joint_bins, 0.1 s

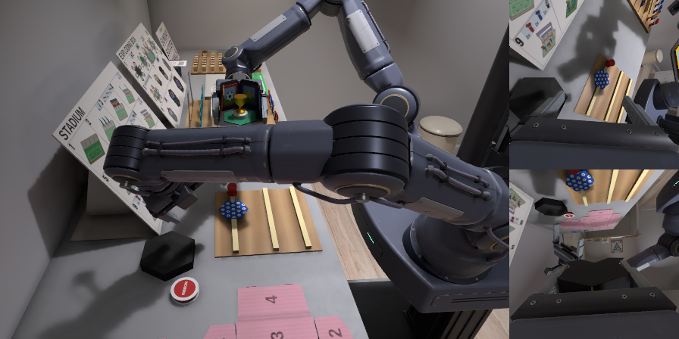R joints 31 31 27 97 45 70 61, 471 -102 218, 0 97 -24, -100 0 -1, 97. L joints 4 57 23 54 -3 88 -47, 563 64 123, -31 -52 -80, -79 -32 52, 110. Torso joints 443. Base. Camera 491 612 567, -6 -82 -57, -100 7 1

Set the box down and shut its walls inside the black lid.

128 128 128 128 128 128 128 216 120 130 121 125 110 123 115 255 128 128 128 128
